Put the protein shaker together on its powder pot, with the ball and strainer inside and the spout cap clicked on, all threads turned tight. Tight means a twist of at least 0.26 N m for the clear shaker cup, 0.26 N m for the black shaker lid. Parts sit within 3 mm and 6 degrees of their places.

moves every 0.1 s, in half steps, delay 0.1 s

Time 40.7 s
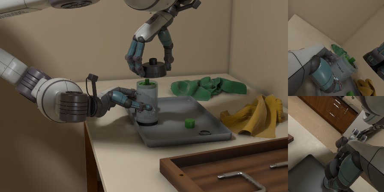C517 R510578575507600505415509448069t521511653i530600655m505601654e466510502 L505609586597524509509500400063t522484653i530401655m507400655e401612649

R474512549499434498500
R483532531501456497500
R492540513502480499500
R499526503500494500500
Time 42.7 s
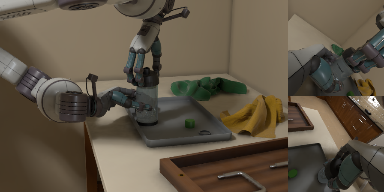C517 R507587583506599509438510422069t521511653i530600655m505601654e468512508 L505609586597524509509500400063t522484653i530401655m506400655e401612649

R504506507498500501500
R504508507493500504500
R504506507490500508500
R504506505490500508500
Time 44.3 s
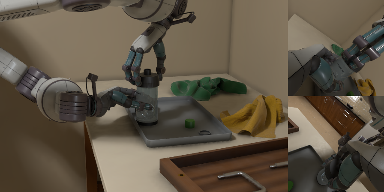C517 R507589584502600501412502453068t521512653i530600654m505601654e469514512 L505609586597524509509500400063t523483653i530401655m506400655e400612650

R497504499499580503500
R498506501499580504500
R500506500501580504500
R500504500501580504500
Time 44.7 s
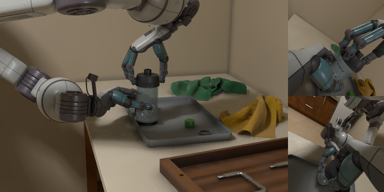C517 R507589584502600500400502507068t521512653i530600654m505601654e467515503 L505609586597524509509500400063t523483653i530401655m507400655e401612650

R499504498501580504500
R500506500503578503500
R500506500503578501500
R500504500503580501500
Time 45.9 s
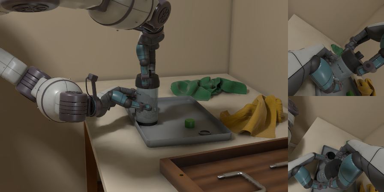C517 R506589585500600497512503599068t523512653i530600654m506601654e449509469 L505609586597524509509501400063t521484653i530401655m507400655e401612649

R504504499503576497500
R503506497500572494500
R503506497499570492500
R504506499503578495500
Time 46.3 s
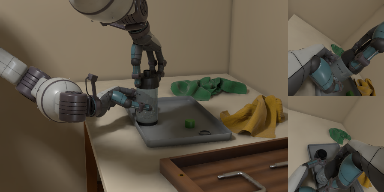C517 R506589585500600497560502580068t523512653i530600654m506601654e444497469 L505608586597524509509501400063t521484653i530402655m507400655e401612649

R504504501506588498500
R507504502506590498500t500535495
R507506502503584497500
R506506500501580496500
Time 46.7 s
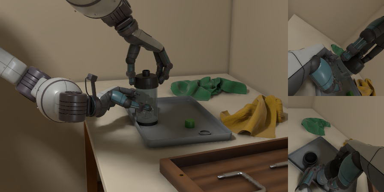C517 R506589585498600500595502532068t523511653i530599654m506600654e446490476 L505609586597523509509501400063t521484653i530402655m507400655e401612649

R506506498498580494500
R506506498498580494500
R506506498498578494500
R506504498496578495500 Lt505463492i499522497m499513497
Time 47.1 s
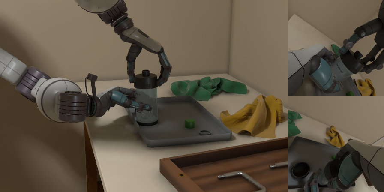C517 R507589585497600502595503470068t522511653i530599654m506600654e453483494 L505609586597524509509500400063t522484653i530402655m507400655e400612650

R503506497496580495500
R503506497494580496500
R503504497494568496500
R501504497495538497500
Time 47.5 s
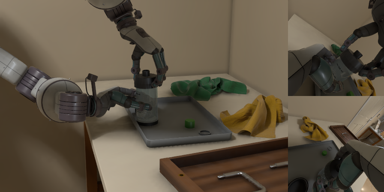C517 R507589585498600502570503428068t521511653i530599654m506600654e456482506 L505609586597523509509500400063t523484653i530401655m506400655e401612650

hold
R501504496495502497500
hold
R500500500500500500500
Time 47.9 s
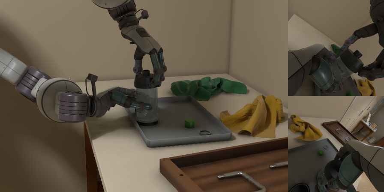C517 R507589585499600502562503421068t521511653i530599654m506600654e458481511 L505609586597523509509500400063t523484653i530401655m506400655e401612650

Lt502464492
hold
hold
hold
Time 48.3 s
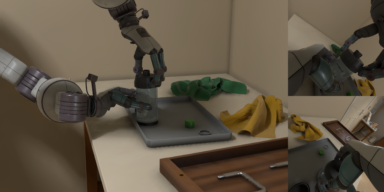C517 R507589585498600503562504422068t521511653i530599654m506600654e457482510 L505609586597523509509500400063t523484653i530401655m506400655e401612650

hold
L502502499
Rt502526497i500485498m500492499
R501504497497498497500t500508500i500496500m500498500e505510503
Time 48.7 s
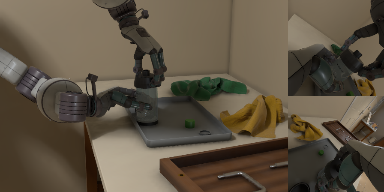C517 R507589585498600503562503422068t521511653i530599654m506600654e457481510 L505609586597523509509500400063t523484653i530401655m506400655e401612650

R501504497494498496500t500499500i500501500m500501500e506512500 Lt501464492
R501504497495498497500e509520495
R500504500497496499500t499500500i499501500m500501500e508520491
R500504500497494499500m500501500e506520487
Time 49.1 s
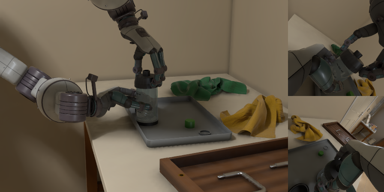C517 R507589585499600501563501422073t522508653i530601655m506601654e458484509 L505609586597523509509500400063t523484653i530401655m506400655e401612649

R500502500498482501500t499498500i500503500m500503500e503524472
R498502501500446500500t499495500i500509500m500508500e493532433
R500500500500412500500t499494500i500512500m500509500
R497498499500392500500t500497500i500507500
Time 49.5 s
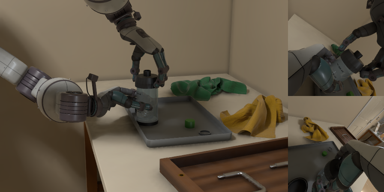C517 R507590585499600499586500449086t521503653i530610655m506609654e457490498 L505609586597524509509500400063t523484653i530401655m506400655e401612649

R497498499502388499500t500501500
R496500501502394499500i500499500
R498500501503400501500e458548398
R498500501503410501500
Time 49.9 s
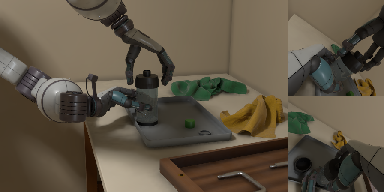C517 R507590585500600498599501514087t521504653i530612655m506611654e451494481 L505609586597524509509500400063t522484653i530401655m506400655e401612649

R501498497504422501500
R499498498503430501500e474508460 Lt501464492m501513497
R499500498503434501500e480482485
R500498500503438501500
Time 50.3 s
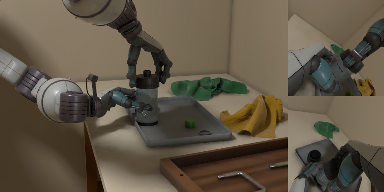C517 R506590585500600498577501564087t521504653i530611655m506611654e445500469 L505609586597524509509500400063t522484653i530401655m506400655e401612649

R502496499503442501500
R502498499503444501500
R502500499503444501500
R502500499503442501500
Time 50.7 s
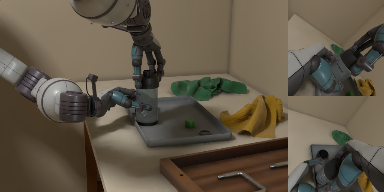C517 R506589585500600499539501592087t521504653i530611655m506611654e445503467 L505609586597524509509500400063t522484653i530401655m506400655e401612649

R501500502501440502500
R501500502501438502500
R501500502501430502500
R500502500501420502500
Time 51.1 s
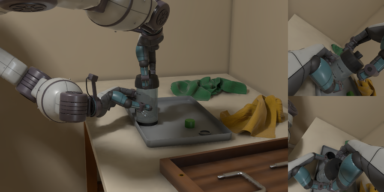C517 R506589584501600500494500600087t521504653i530611655m506611654e450511470 L505609586597524509509500400063t522484653i530401655m506400655e401612649

R500502500499410503500
R501500502499400503500
R503500501499390503500
R503500501498386501500
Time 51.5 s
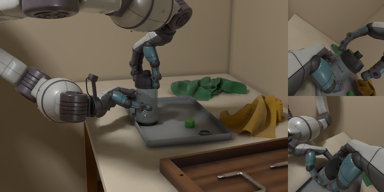C517 R506589584501600501439500579087t521504653i530611655m506611654e457514479 L505609586597524509509500400063t522484653i530401655m506400655e401612649

R503500501496386501500
R503500501496388501500
R503500501496388501500
R503500501496386499500
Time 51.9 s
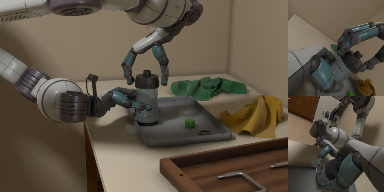C517 R507590584500600502400500510087t521504653i530611655m506611654e466515500 L505609586597524509509500400063t522484653i530401655m506400655e401612649

R503500501495386497500
R503500501495386497500
R503498503496398499500
R501498502496436499500
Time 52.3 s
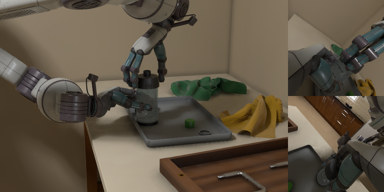C517 R507590584499600502430501429087t521504653i530611655m506611654e469511515 L505609586597524509509500400063t522484653i530401655m506400655e401612649

hold
hold
R503500501499500498500
Rt500502500i500498500m500498500
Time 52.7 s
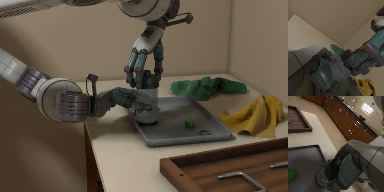C517 R507589584500600501438500422087t521504653i530611655m506611654e469510516 L505609586597524509509500400063t522484653i530401655m506400655e401612649

Rt500505500i500495500m500494500
Rt500508500i500492500m500491500
Rt500510500i500490500m500490500
Rt500511500i500489500m500489500
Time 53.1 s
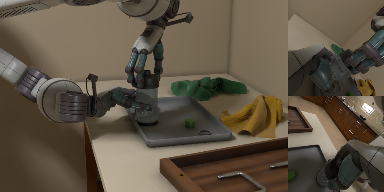C517 R507589584500600500438500422073t521511653i530604655m506604654e469510516 L505609586597524509509500400063t522484653i530401655m506400655e401612649

Rt501500500i501500500m499500500
R500502500t501514499i500493499m500497499
R500506500t501528497i500485498m500493498
R500506500t502535495i499479498m501488498
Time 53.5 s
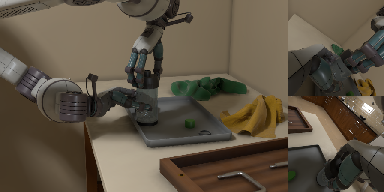C517 R507589584500600500438500422071t522512653i530602654m506603654e469510516 L505609586597524509509500400063t522484653i530401655m506400655e401612649

R500506500i499479498
Rt502536494i499476497m501485498
hold
R502506499500506500500
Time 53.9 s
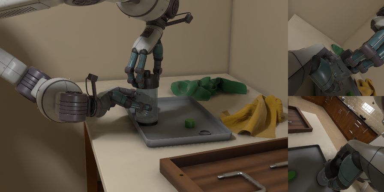C517 R507590584500600501438501422069t521513653i530601655m506603654e469510516 L505609586597524509509500400063t522484653i530401655m506400655e401612649

R500506500500534500500
R500508500500562500500
R500508500501576502500
R499506498501580502500
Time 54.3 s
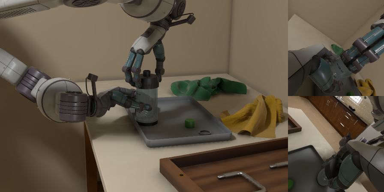C517 R507590584501600500414501448069t521513653i530601655m506602654e469511514 L505609586597524509509500400063t522483653i530401655m506400655e401612650

R499506498501580502500
R500506500501580502500
R500506500501580502500
R500506500503580501500
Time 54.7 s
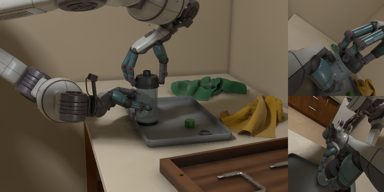C517 R506590584501600499400501502069t521513653i530601655m506602654e467513506 L505609586597524509509500400063t522483653i530401655m506400655e401612650

R500504500502580499500
R500504500502580499500
R500506500503580501500
R502506499503580501500
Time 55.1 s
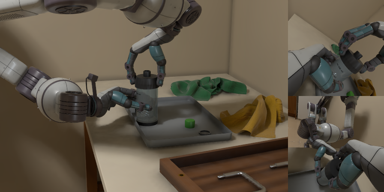C517 R506590584501600499413501549069t521513653i530601655m506602654e464513495 L505609586597524509509500400063t522483653i530401655m506400655e401612650

R502504499502580499500
R502504499502580499500
R502506499502580499500
R504506499502580499500
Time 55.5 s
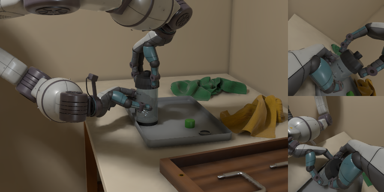C517 R506590585500600499453501588069t521513653i530601655m506602654e457512481 L505609586597524509509500400063t522483653i530401655m506400655e401612649

R504504499501580497500
R504504499501580497500
R504506499501578497500
R503506497501578497500
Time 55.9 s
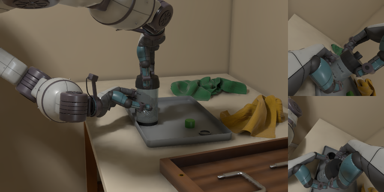C517 R506590585499600499508501600069t521513653i530601655m506602654e449507470 L505609586597524509509500400063t522484653i530401655m506400655e401612649

R505506496500576494500 Lt503464492
R506506492496566489500
R505508490491560486500
R503508491491564490500
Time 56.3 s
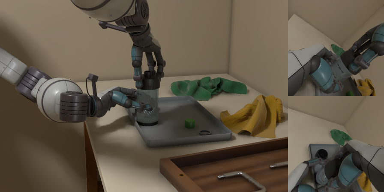C517 R506590585504600497558501581069t523513653i531601655m506602655e443486474 L505609586597523509509500400063t521484653i530402655m507400654e401612649

R503506495497582499500
R504506499510600505500
R506506500512604504500
R506506500506592500500
